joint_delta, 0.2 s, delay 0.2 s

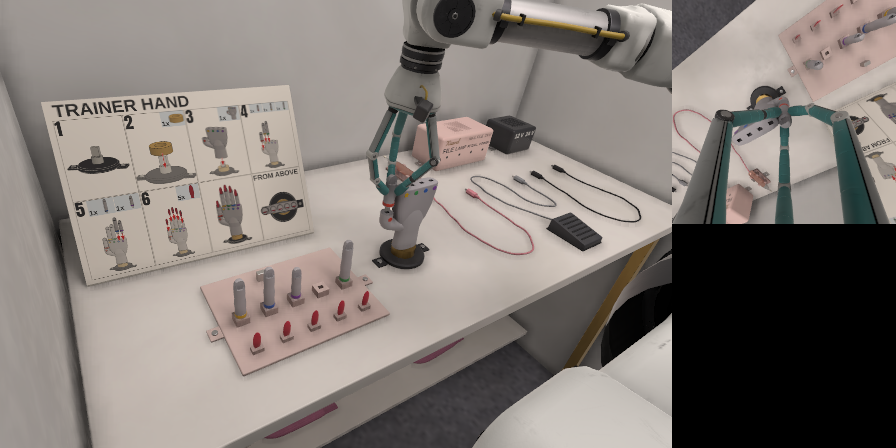R joints 118 61 -98 121 101 -92 32, 539 -269 172, 5 1 -100, 89 46 4, 13, tips 0 -11 198, 11 7 199, -13 8 199. Torso joints 254. Camera 68 182 525, 67 -48 -56, -54 -84 8

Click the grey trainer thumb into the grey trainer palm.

R483507494509482518504505t500519493i471486486m531484485
